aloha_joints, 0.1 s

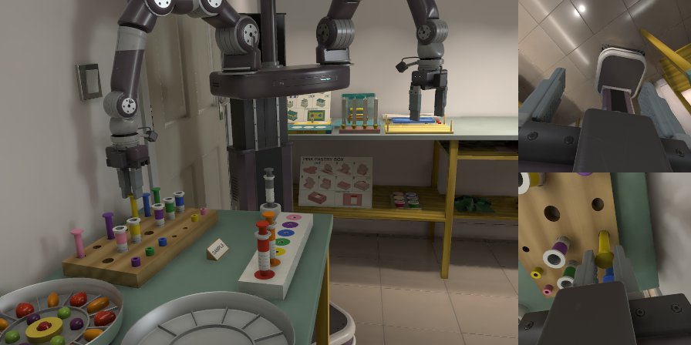R joints 74 52 28 81 -1 19 -21, 173 -583 114, 0 0 -100, -79 -61 0, 23. L joints 2 29 24 101 0 27 -2, 436 203 251, 0 0 -100, 0 -100 0, 94. Torso joints 871. Base. Camera 1252 -848 450, -83 49 -27, 52 85 -5
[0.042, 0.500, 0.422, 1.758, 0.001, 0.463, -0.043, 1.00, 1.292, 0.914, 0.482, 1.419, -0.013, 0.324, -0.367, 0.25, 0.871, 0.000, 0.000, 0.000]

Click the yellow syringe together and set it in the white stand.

[0.042, 0.501, 0.421, 1.757, 0.001, 0.464, -0.043, 1.00, 1.264, 0.852, 0.458, 1.443, -0.018, 0.395, -0.336, 0.17, 0.871, 0.000, 0.000, 0.000]
